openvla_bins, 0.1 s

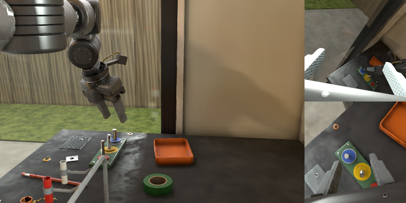R -104 39 842, 27 79 56, 80 14 -58, 52. L -399 -257 879, 84 32 44, 47 -3 -88, 110. Camera 350, -1 -97 -25

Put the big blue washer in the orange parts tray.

128 130 136 128 128 128 121 128 128 128 128 128 128 255
